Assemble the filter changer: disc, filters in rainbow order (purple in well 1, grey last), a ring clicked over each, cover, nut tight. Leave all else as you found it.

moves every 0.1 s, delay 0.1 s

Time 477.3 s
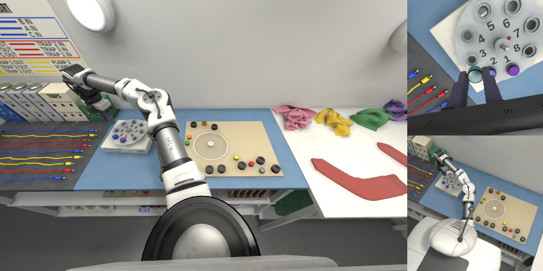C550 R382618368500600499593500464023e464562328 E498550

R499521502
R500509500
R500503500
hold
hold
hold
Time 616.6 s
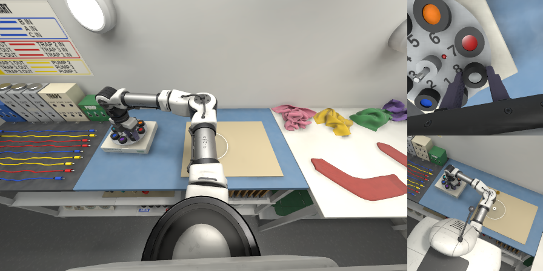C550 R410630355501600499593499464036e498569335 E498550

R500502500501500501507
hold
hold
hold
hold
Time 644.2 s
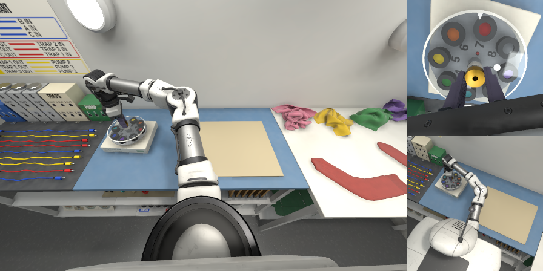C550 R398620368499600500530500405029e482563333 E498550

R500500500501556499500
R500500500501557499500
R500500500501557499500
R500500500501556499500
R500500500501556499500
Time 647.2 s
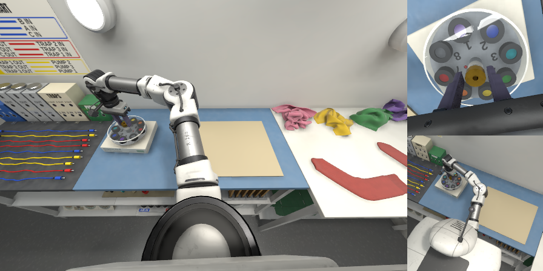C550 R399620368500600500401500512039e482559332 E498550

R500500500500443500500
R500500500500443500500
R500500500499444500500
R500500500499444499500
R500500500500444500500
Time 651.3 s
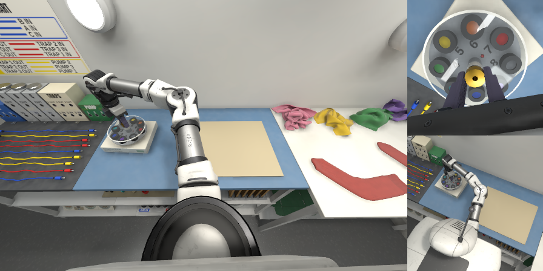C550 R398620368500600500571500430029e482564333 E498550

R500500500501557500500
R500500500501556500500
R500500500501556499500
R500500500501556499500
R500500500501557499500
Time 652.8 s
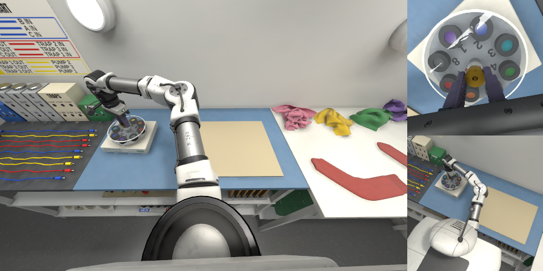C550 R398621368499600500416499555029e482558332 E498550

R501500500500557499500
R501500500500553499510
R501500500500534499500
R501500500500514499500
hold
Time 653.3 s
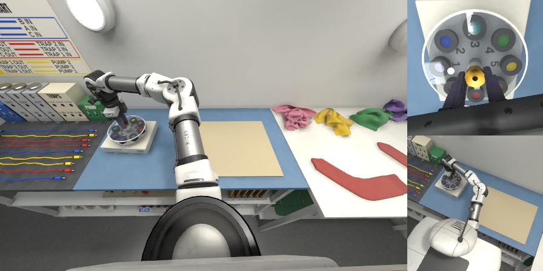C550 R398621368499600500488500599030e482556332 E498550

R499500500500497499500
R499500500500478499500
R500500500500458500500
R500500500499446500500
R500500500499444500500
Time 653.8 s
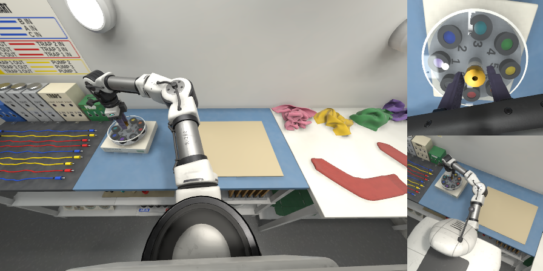C550 R399621368500600500463500593039e481556332 E498550

R499500500500443500500
R500500500500443500500
R500500500500444500500
R500500500499444500500
R500500500499444500500
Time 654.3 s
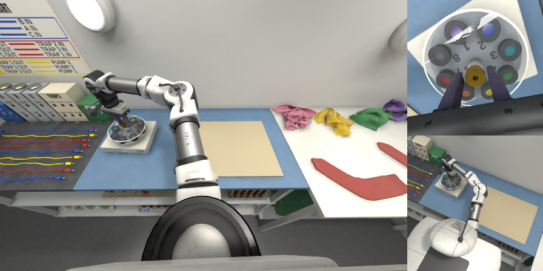C550 R398621368500600500402500521039e482559332 E498550

R500500500500444500500
R500500500500444500500
R500500500500443500500
R500500500499443500500
R500500500499444500500
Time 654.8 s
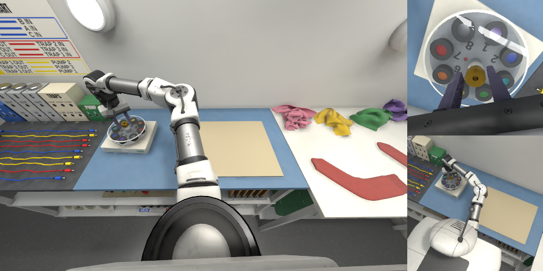C550 R398621368500600500428500431039e482561333 E498550

R500500500500444500500
R500500500500444500500
R500500500500443500500
R500500500499444500500
R500500500499444500500
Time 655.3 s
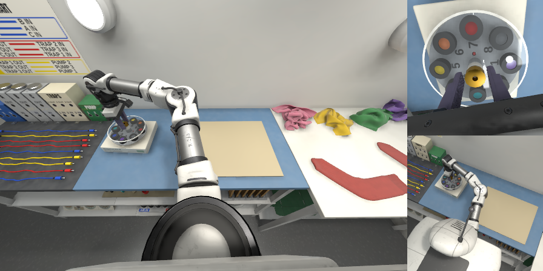C550 R398621368500600500518500402039e482563333 E498550

R500500500500444500500
R500500500500443500500
R500500500500443500500
R500500500499444500500
R500500500499444500500
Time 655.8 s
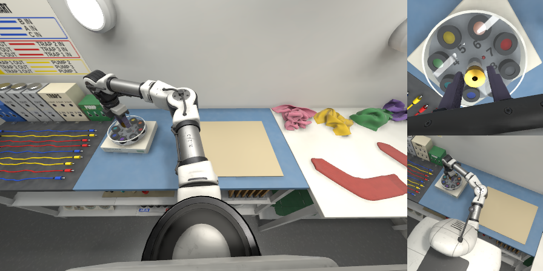C550 R398621368500600500592500460039e482564333 E498550

R500500500500444500500
R500500500500443500500
R500500500500443500500
R500500500500447499500
R500501500500466499500
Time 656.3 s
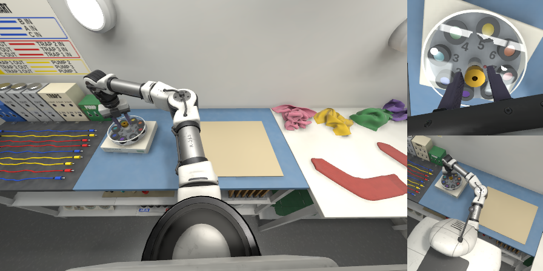C550 R398621368500600500584500554039e482565333 E498550

R500501500500486500500
hold
hold
hold
R500500500500500500477
hold
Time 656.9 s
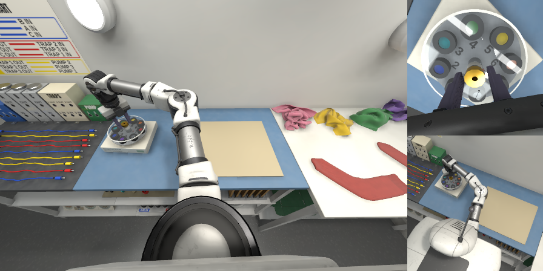C550 R399621368500600500564500577039e482566333 E498550

hold
hold
hold
hold
R500500500500512500500
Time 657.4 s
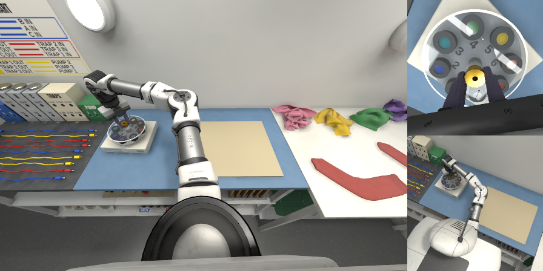C550 R398621368500600500564500577029e482566333 E498550

R500500500500533500500
R500500500500549500500
R500500500500555500500
R500500500500556500500
R500500500500557500500
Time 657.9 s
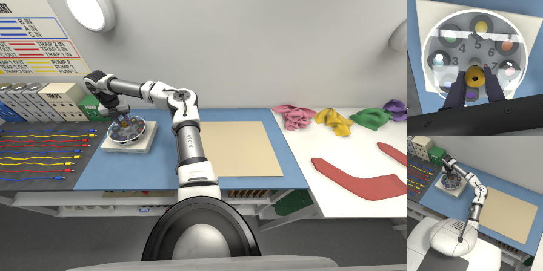C550 R398621368500600500598500521029e482565333 E498550

R500500500501557500500
R500500500501556500500
R500500500501556500500
R500500500501556500500
R500500500501557500500e500499500
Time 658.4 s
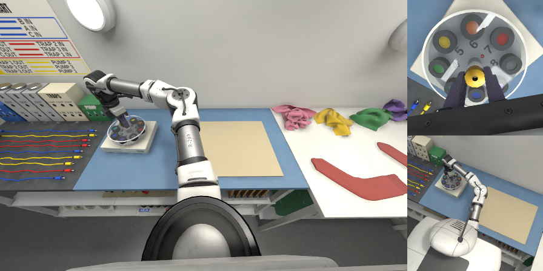C550 R398621368500600500571500430029e482564333 E498550

R500500500501557500500
R501500500501556500500
R501500500501556499500
R501500500501556499500
R500500500501557499500
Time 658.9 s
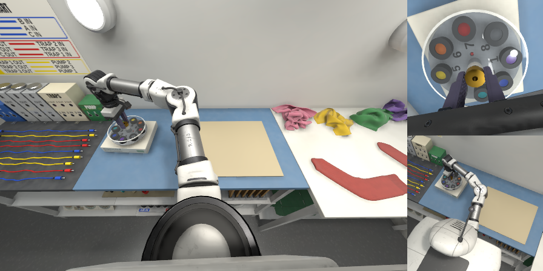C550 R398621368500600499482499402029e482563333 E498550

R500500500501557499500
R501500500501556499500
R501500500501556499500
R501500500501556499500
R501500500501557499500
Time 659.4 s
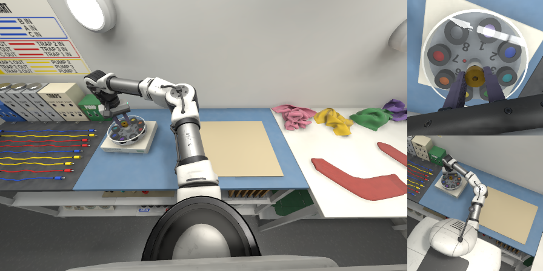C550 R398621368499600499408499461029e482561333 E498550

R500500500501557499500
R500500500501556499500
R501500500500556499500
R501500500500556499500
R501500500500557499500
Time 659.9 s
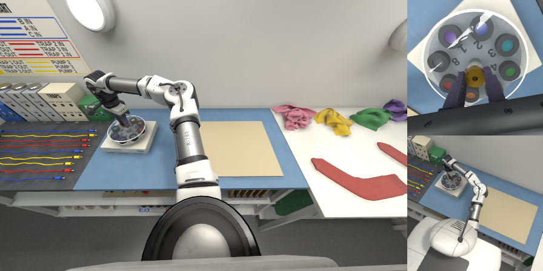C550 R398621368499600500416499554029e482558332 E498550

R500500500500557499500
R500500500500557499500e498498499
R500500500500544499510
R501500500500524499500
hold
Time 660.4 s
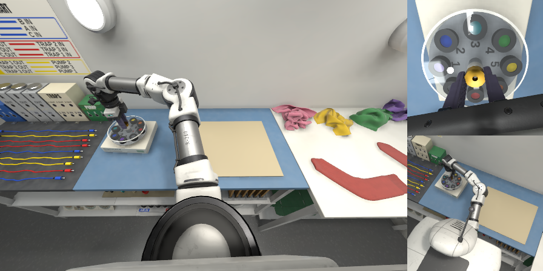C550 R398621368499600500488500599029e482557332 E498550

hold
hold
hold
R499500500500488500500
R499500500500467500500
R500500500500451500500
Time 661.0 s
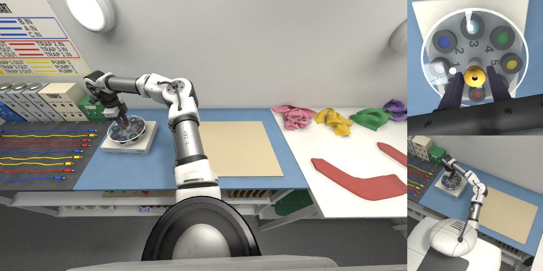C550 R399621368500600500486500599039e481556332 E498550

R500500500499444500500
R500500500499444500500
R500500500500444500500
R500500500500444500500
R500500500500443500500
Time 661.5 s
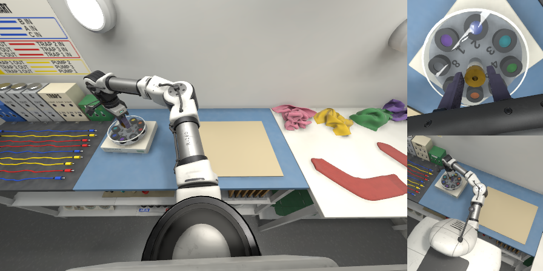C550 R399621368500600500413500549039e482559332 E498550

R500500500499443500500
R500500500499444500500
R500500500500444500500
R500500500500444500500
R500500500500443500500
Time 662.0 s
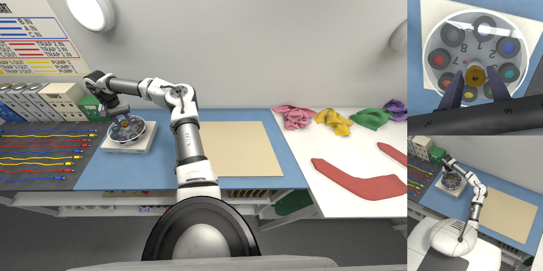C550 R398621368500600500411500454039e482561333 E498550

R500500500499443500500
R500500500499444500500
R500500500500444500500
R500500500500444500500
R500500500500444500500
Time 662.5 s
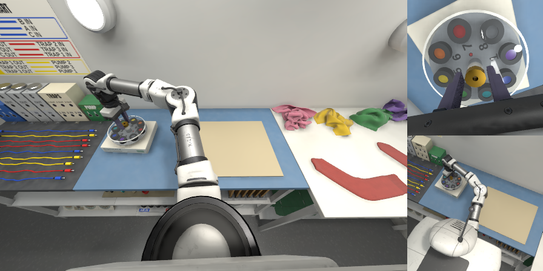C550 R398621368500600500489500401039e482563333 E498550

R500500500499444500500
R500500500499443500500
R500500500500443500500
R500500500500444500500
R500500500500444500500
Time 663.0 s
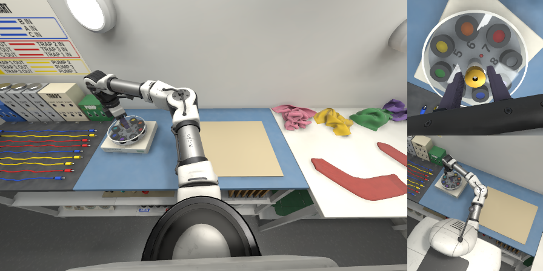C550 R398621368500600500576500436039e482564333 E498550

R500500501499444500500
R500500500500443500500
R500500500500443500500
R500500500500444499500
R500500500499444499500
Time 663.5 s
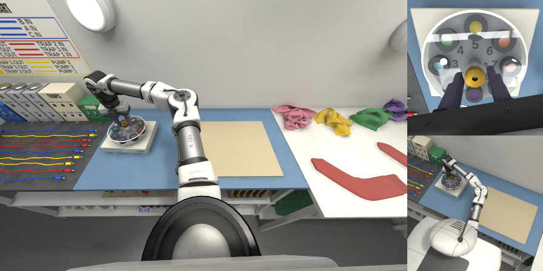C550 R399621368499600500596500528039e483565333 E498550

R500500499499455500500
R500500500500476500500
hold
hold
hold
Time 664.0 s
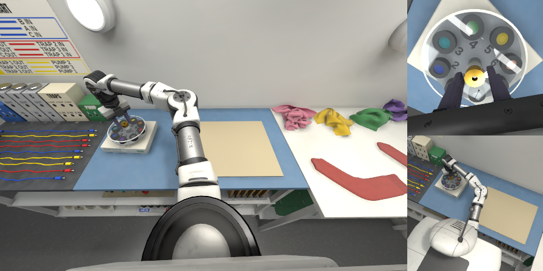C550 R398621368500600500563500577039e482566333 E498550

R500500500500500500477
hold
hold
hold
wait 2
R500500500500504500500
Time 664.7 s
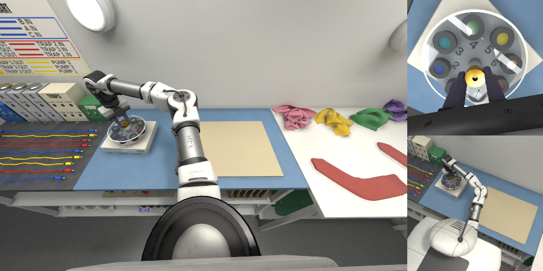C550 R398621368500600500563500577029e482566333 E498550

R500500500500521500500
R500500500500540500500
R500500500500551500500
R500500500501554500500
R500500500501554500500
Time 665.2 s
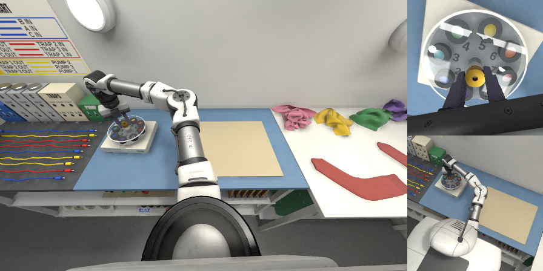C550 R398621368500600500591500541029e482565333 E498550

R500500500501554500500
R500500500501554500500
R500500500501554500500
R500500500501554500500
R500500500501554500500e501500500
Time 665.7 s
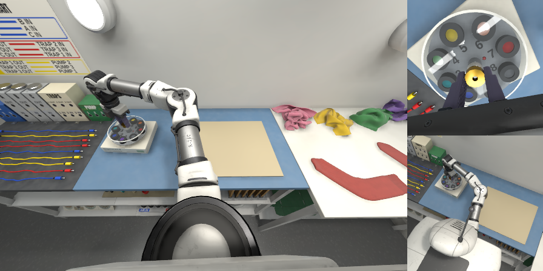C550 R398621368500600499587500451029e482564333 E498550

R500500500501554499500
R500500500501554499500
R500500500501554499500
R500500500501554499500
R500500500501554499500
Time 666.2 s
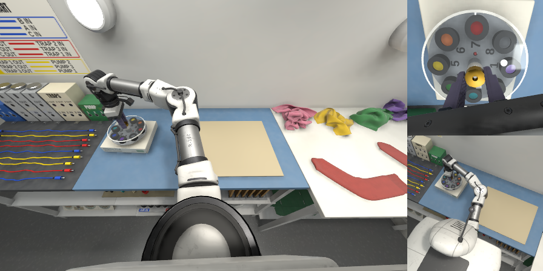C550 R398621368500600499512499401029e482563333 E498550

R500500500501552499500
R500500500501539499500
R500500500501525499500
R500500501501517499500
R500500501501515499500
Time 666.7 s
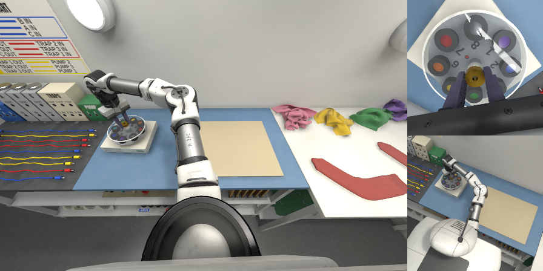C550 R398621368499600499441499419029e482562333 E498550

R500500501501514499500
R500500500501514499500
R500500500501515499500
R500500500501515499500
R500500501501515499500
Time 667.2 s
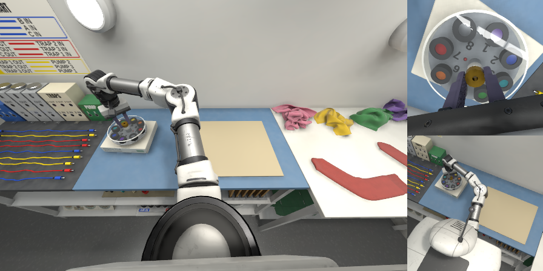C550 R398621368499600499422499437029e482561333 E498550

R500500501501515499500
R500500501501515499500
R500500501501515499500
R500500501501516499500
R500500501501515499500
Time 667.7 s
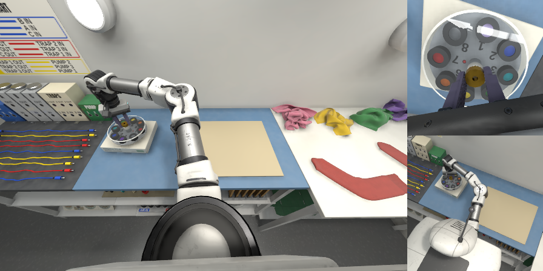C550 R398621368499600499409499458029e482561333 E498550

R500500501501512499500
R500500501501509499500
R500500501500507499500
R500500501500507499500
R500500501500507499500
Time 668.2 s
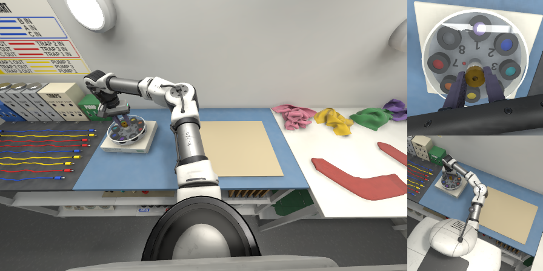C550 R398621368499600500403499474029e482560333 E498550

R500500501500507499500
R500500501500507499500
R500500501500507499500
R500500501500507499500
R500500501500507499500
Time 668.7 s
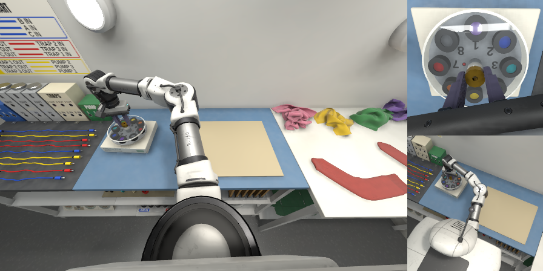C550 R398621368500600500402499482029e482560333 E498550

R500500500500500500500
hold
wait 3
R500500500500498500517
hold
hold
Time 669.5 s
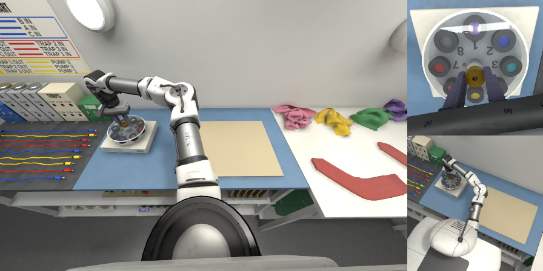C550 R398621368500600500401499484029e482560333 E498550

hold
hold
R500493500500500500500
R500484500
R505469500
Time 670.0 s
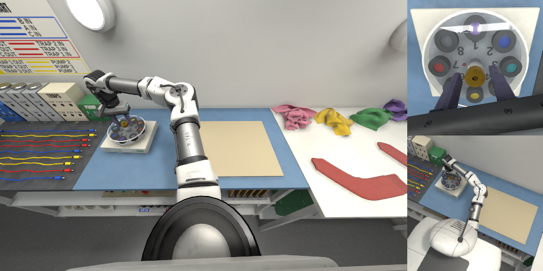C550 R398620368500600499401499483046e482560333 E498550

R512459499500500500534
R528461498
R543473496
R556486496
R559493496
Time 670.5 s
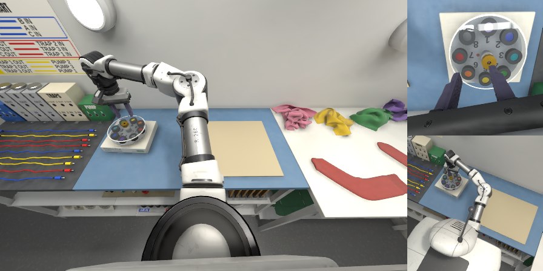C550 R409604367499600500401499483051e492551332 E498550

R559497495
R559498494
R554498495
R547498496
R534499497
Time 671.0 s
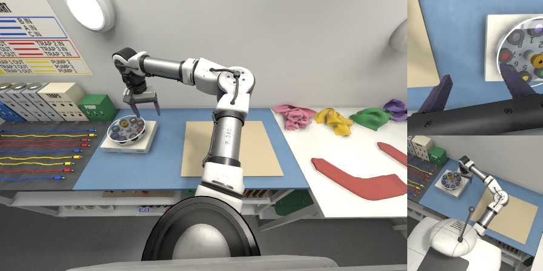C550 R438601365499600500401499483080e521547328 E498550

R523499498
R511499499
hold
hold
hold
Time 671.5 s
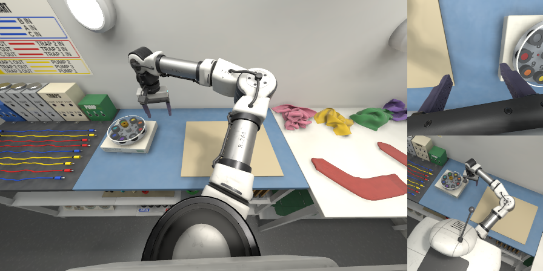C550 R448601364499600500401499483080e530546324 E498550

hold
hold
hold
hold
hold
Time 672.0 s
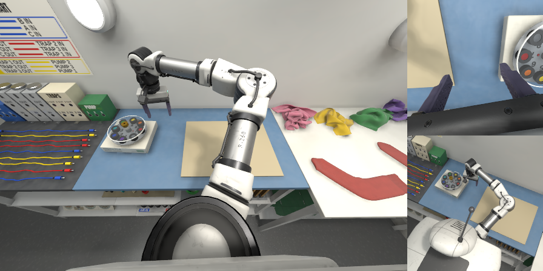C550 R448601364500600500401500483080e530546324 E498550

hold
hold
hold
hold
hold
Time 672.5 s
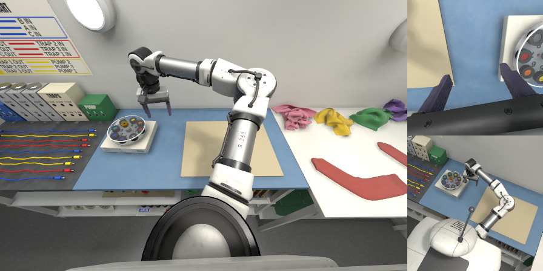C550 R448601364500600500401500483080e530546324 E498550

done
